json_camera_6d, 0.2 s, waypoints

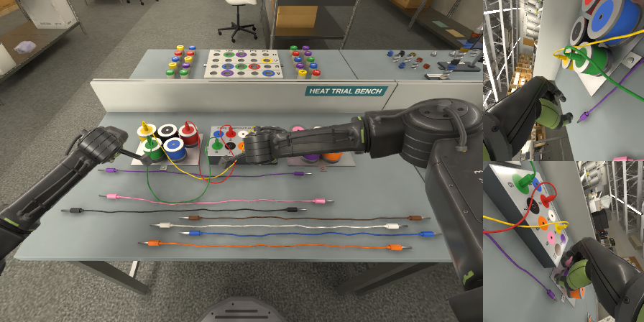R 99 -22 677, 45 45 78, -14 -82 55, 15, tips 15 26 125, 15 68 126, 6 44 75, -10 40 66, -22 39 60. L -403 -23 680, -55 46 70, -4 81 -58, 15, tips 15 -26 124, 15 -68 125, 6 -44 74, -10 -40 66, -22 -39 60. Base. Head 0 50. Camera 590, 0 -64 -77
{"right": {"position": [0.099, -0.022, 0.677], "rotation": [-0.884, 0.354, 0.306, -0.138, -0.822, 0.552], "gripper": 0.015, "thumb": [0.015, 0.026, 0.125], "index": [0.015, 0.068, 0.126], "middle": [0.006, 0.044, 0.075], "ring": [-0.010, 0.040, 0.066], "little": [-0.022, 0.039, 0.060]}, "left": {"position": [-0.403, -0.023, 0.680], "rotation": [0.835, 0.348, 0.426, -0.044, 0.814, -0.579], "gripper": 0.015, "thumb": [0.015, -0.026, 0.124], "index": [0.015, -0.068, 0.125], "middle": [0.006, -0.044, 0.074], "ring": [-0.010, -0.040, 0.066], "little": [-0.022, -0.039, 0.060]}, "base": [0.000, 0.000, 0.000], "head": [-0.001, 0.873]}

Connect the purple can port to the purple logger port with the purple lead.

{"right": {"position": [0.126, -0.008, 0.684], "rotation": [-0.801, 0.444, 0.403, -0.170, -0.813, 0.557], "gripper": 0.015, "thumb": [0.015, 0.026, 0.125], "index": [0.015, 0.069, 0.125], "middle": [0.006, 0.044, 0.075], "ring": [-0.010, 0.040, 0.066], "little": [-0.021, 0.039, 0.060]}, "left": {"position": [-0.414, -0.011, 0.689], "rotation": [0.766, 0.414, 0.492, -0.062, 0.809, -0.584], "gripper": 0.016, "thumb": [0.015, -0.025, 0.124], "index": [0.015, -0.068, 0.125], "middle": [0.006, -0.044, 0.074], "ring": [-0.010, -0.040, 0.066], "little": [-0.021, -0.039, 0.060]}, "base": [0.000, 0.000, 0.000], "head": [-0.001, 0.873]}
